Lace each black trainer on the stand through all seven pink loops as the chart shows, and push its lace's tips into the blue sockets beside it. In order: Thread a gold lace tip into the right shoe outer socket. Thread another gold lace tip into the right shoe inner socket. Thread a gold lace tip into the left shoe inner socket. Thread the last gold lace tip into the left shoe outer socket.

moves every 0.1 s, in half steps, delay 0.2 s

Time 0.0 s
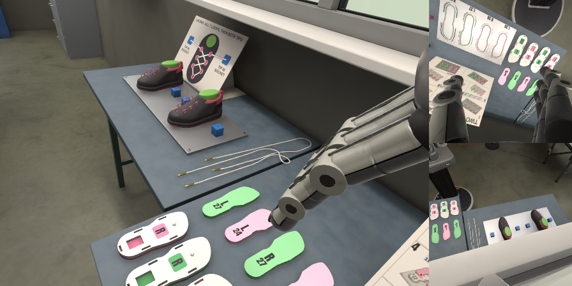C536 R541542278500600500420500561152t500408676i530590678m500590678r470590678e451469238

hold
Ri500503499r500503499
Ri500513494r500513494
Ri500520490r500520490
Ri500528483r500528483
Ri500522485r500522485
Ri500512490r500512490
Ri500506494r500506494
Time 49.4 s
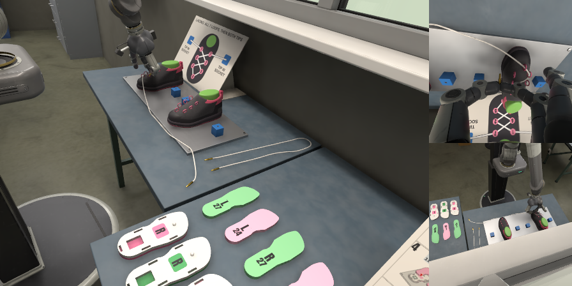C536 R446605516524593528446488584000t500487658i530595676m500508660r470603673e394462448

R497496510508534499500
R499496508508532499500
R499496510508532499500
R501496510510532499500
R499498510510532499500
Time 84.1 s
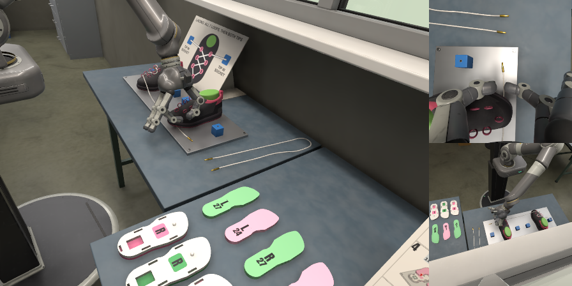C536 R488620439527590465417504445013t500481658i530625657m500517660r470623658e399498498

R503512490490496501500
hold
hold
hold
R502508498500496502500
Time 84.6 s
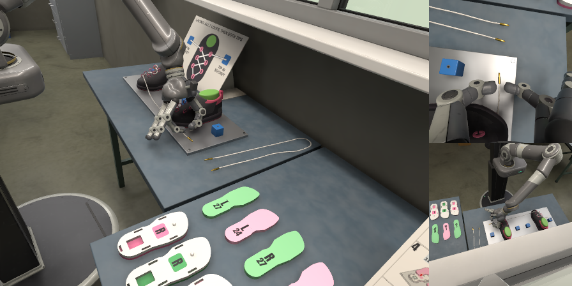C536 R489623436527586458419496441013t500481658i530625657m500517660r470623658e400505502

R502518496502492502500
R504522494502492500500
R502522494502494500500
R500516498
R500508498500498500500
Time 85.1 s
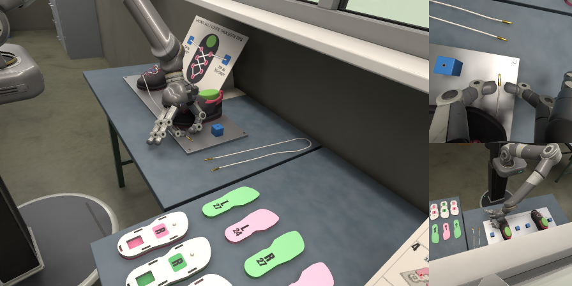C536 R490628435528587460423496437013t500481658i530625657m500517660r470623658e404504499

hold
hold
hold
R502502500t500505500m500495500
R502504500
R500504498m500495500
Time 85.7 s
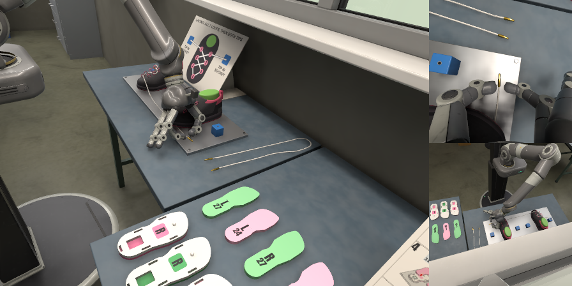C536 R490629434529587460423496436011t500482658i530625657m500516660r470623658e405504498

R500504498t500504500m500495500
Rm500495500
Rt500503501m500495500
Rt500503501
R498502498t500499500m500497499r500501499
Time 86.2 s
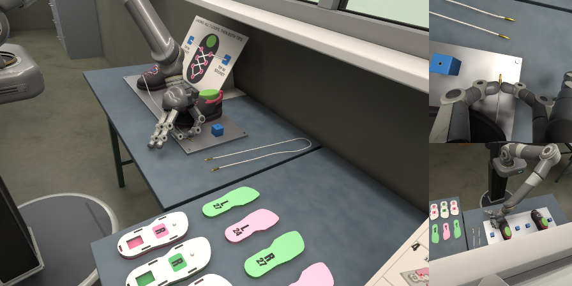C536 R491630435529587460423497436000t500487657i530625657m500509660r470623658e405504498

R498500498t500502498i500496503m500493496r500499501
R498494498t500505496i500493506m500489493r500495505
R492486497t500505497i500493506m500491494r500491507
R479482493502500502500t500504498i500492506m500493496r500491507
R459482489t500503498i500492506m500494496r500492506
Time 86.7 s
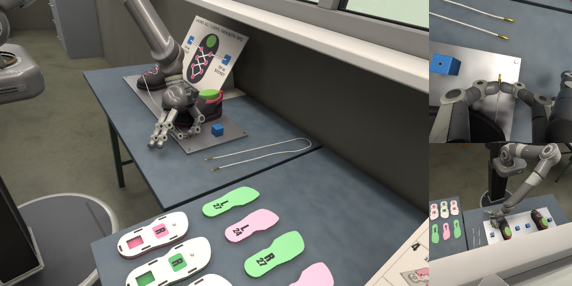C536 R490628434529587460423496436000t500487658i530619662m500508661r470618663e404503498

R441484482502500502500i500492506r500492505
R426486481504498504500i500492505r500493505
R421488488506498504500i500492505r500494503
R420486510508500503500t500504498i500494504m500493496r500494503
R422484538508500505500i500493504m500492495r500497502
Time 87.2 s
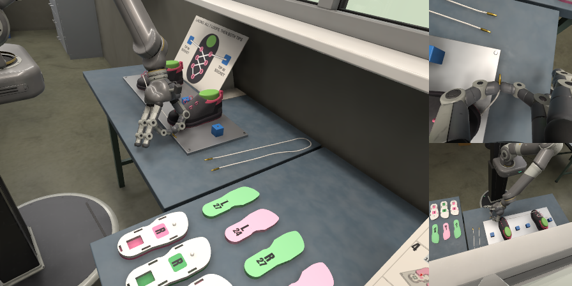C536 R473624430527589464424497435000t500487658i530607670m500508661r470607671e398489491

R422482562509498507500t500505497m500491494r500494503
R425480576509498507500t500506497i500497501m500490494e415470510
R432478583511498507500t500507496i500497501m500489493r500497501e412474508
R438478589511498509500i500497501m500488493r500497501e416480508
R451476596511498509500i500496502r500496501
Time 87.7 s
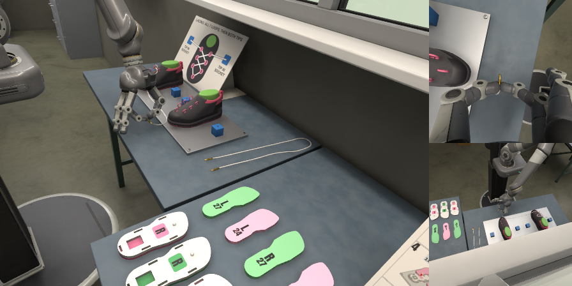C536 R451618447524593473426500433000t500487658i530600674m500508661r470599675e377478491

R463476601511498507500i500496502r500496502
R469474604513498507500
R474474608513498507500
R476474608513498507500
R476474608513498507500
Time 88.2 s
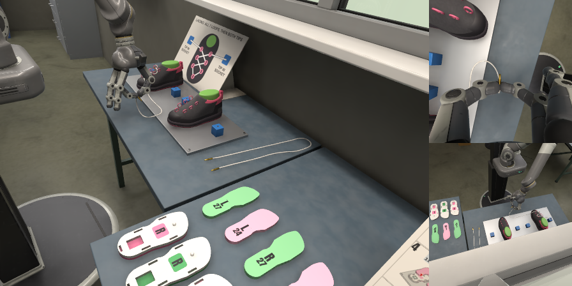C536 R440611476518597484427502432000t500487658i530595676m500508661r470595676e358475491

R482476610513498507500
R490480611511498507500
R500486612511498507500
R508492612510496505500e513516517
R507498604510496505500
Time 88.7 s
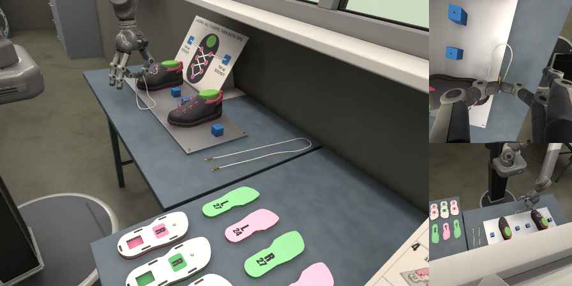C536 R435606506512599494428505431000t500487658i530595676m500508661r470595676e351477493

R503504592510498505500
R497516568510498503500
R493526541510498503500
R495522516
R502512504
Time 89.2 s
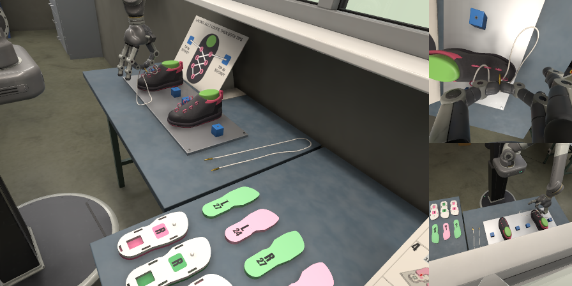C536 R435609528508600503429507430000t500487658i530595676m500508661r470595676e355482499

R500506500t500506497m500489494
Rt500504498i500499500m500493496r500499500
Rt500503498i500500499m500494496r500500499
Ri500502499r500502499
R502500500
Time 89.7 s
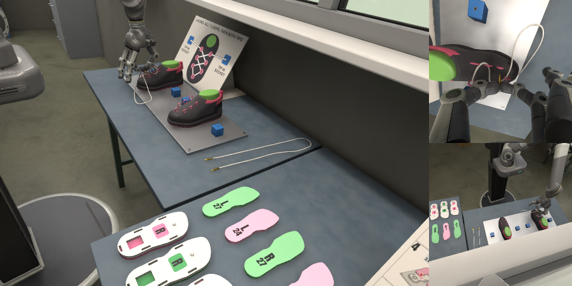C536 R435610529507600504429508430000t500487658i530594676m500508661r470594676e355482499

R506502496500502500500i500503499r500503499
R509506491500504500500
R515508487500504500500
R517508485
R515504487
R509502489
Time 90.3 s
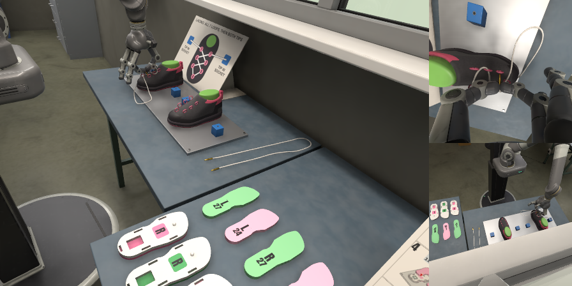C536 R438612526508600504428508431000t500487658i530597675m500508661r470597675e358483500

R506500494
hold
hold
hold
R500498500t500502499m500497498
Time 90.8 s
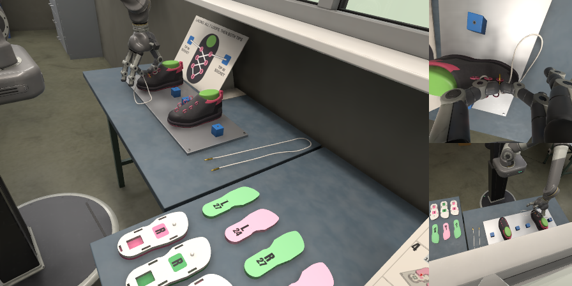C536 R440612525508600504428508431000t500487658i530597675m500508661r470597675e359483500

Rt500501500m500499500
R500498500t500498500m500502500
R500496500t500497500m500503500
R500492498508494495500t500493501i500511494m500509500r500511494
R500490494515488491500t500495500i500517490m500508499r500517490
R501490490528496494500i500516490r500516490
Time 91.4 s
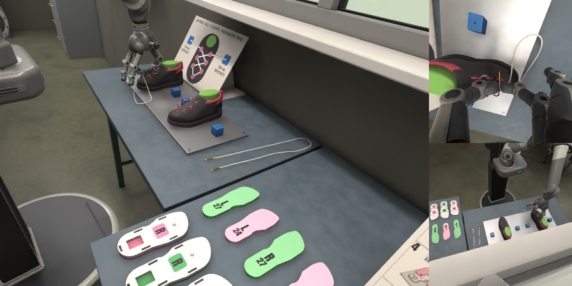C536 R440611525509599506429511430004t500484658i530599674m500511661r470599674e359481498

R503494488540508499500i500515489r500515489
R507498485545514507500i500512491r500512491e569458431
R509500483543516513500e573478449
R511506487541516519500i500505496r500505496e578496466
R515516489538508525500i500502498r500503498
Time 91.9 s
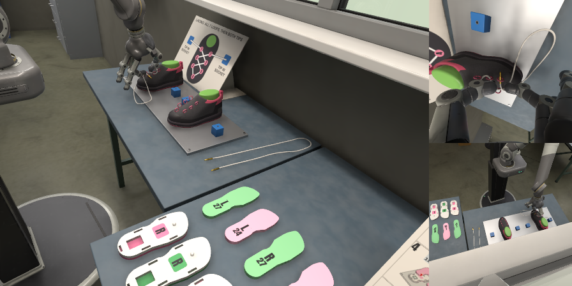C536 R441610522509592539424531443013t500481658i530622659m500517660r470622659e373470482

R517526491534498530500
R512526497524494524500i500501499
R506520504513494513500
R500512506504494506500
R498508506500496502500
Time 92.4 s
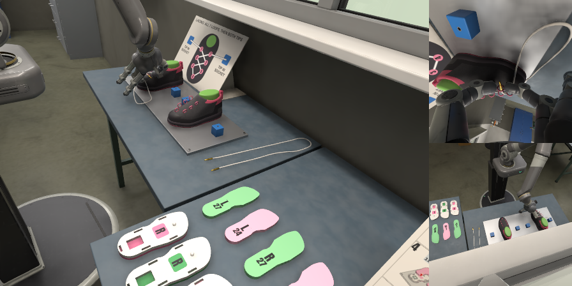C536 R443615521492580560418528451013t500481658i530624657m500517660r470625657e394478481

R500504504
hold
hold
Rm500499500
hold
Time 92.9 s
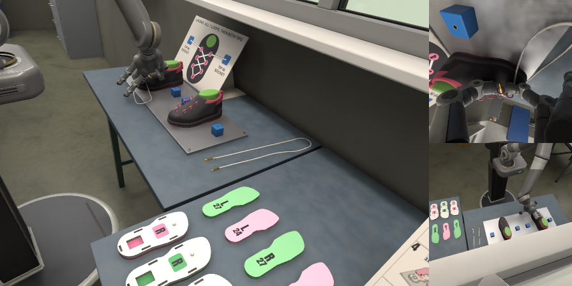C536 R443616522490580560418528449013t500481658i530624657m500517660r470625657e395479482

Rt500502500m500498500
R500502502t500505500m500495500
hold
R498504502m500495500
Rt500503500m500496500
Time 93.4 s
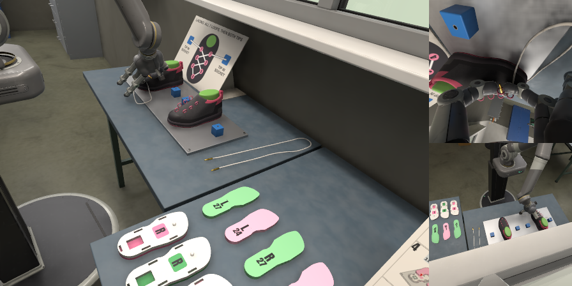C536 R443616522490580560418528450006t500484657i530624657m500513660r470625657e395479482

Rt500503501m500496501
R500502502t500503501m500496501
R502502498t500503501m500496501
R504500494t500504500m500495500
R505502490500504502500t500501499m500498498
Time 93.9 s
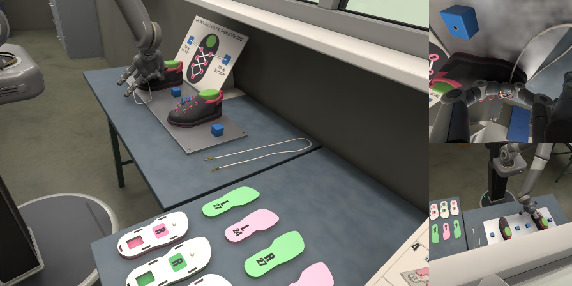C536 R444616522490580560418528449000t500488658i530624657m500508661r470625657e395479482

R507506487496508504500t500504497i500496504m500493496r500497502
R505514486489514509500t500507495i500493506m500489493r500493506
R501522486483518513500t500506497i500493506m500490495r500493506
R499522490483516511500t500505497i500492506m500492496r500492506
R501516492486512507500t500506497i500492506m500491495r500492506
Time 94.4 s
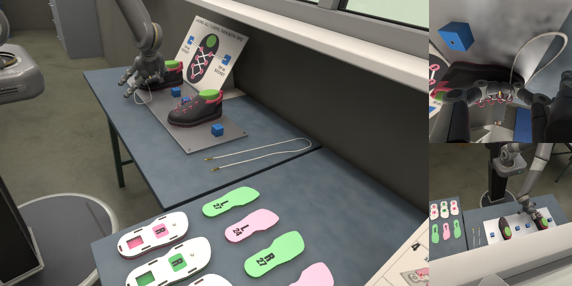C536 R445620518490583555412518456000t500488658i530619662m500507660r470620661e395481484

R502510496i500492506m500490494r500492506
R498504500498502502500t500507496i500492505m500488494r500492505
Rt500508495i500492505m500487492r500492505
R500502502i500492505r500492505
R500502502t500507496i500493504m500489494r500494504
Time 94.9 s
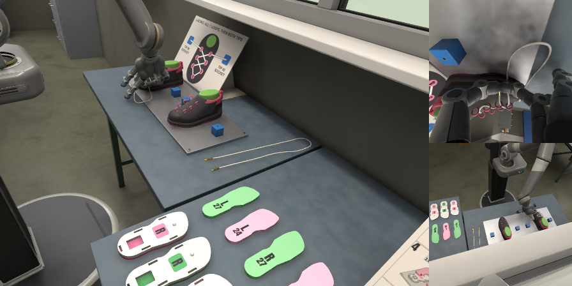C536 R445622517490586550409512461000t500488658i530607670m500507661r470607670e394482486

Rt500503499i500499500m500495498r500499500
R500500500t500499500i500505497m500501500r500504497
Rt500498500m500502500
R500498498t500496500m500504500
R500494500498502500500t500495500i500503498m500507500r500504498
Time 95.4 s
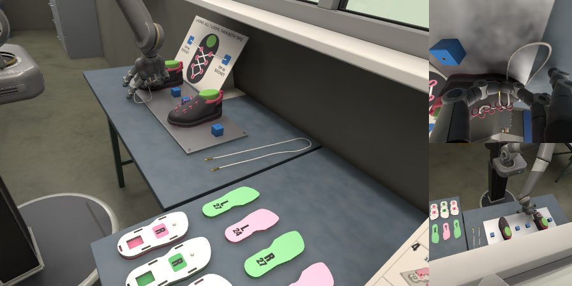C536 R445622517490586550409512461000t500487659i530606671m500508661r470606671e394482486

R498488504496504502500t500494500i500510493m500508500r500510493
R495484510496504502500t500496499i500513491r500513491
R493484515496504502500i500512491r500512491
R493490513496504502500i500508493r500509493
R497498508i500505496
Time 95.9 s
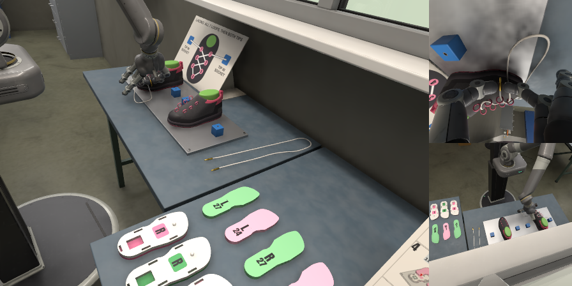C536 R444619519490587548408510463012t500481658i530619662m500516661r470619662e391480487

Rm500501500r500503497
R498502504i500502498
hold
hold
R500504502t500502500m500499501
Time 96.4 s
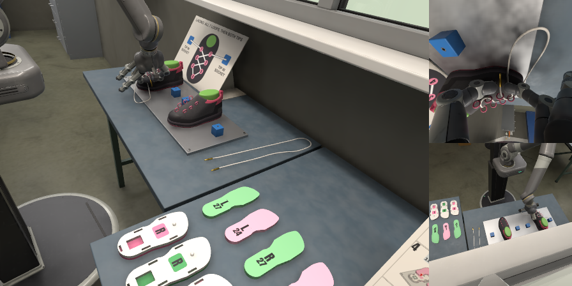C536 R443618520490588547407509464012t500481657i530624658m500516659r470624657e389480487

R500506504t500505501m500496501
hold
Rt500504501m500496501
Rt500503500m500496501
Rt500503500m500496501
Rt500503500m500496501
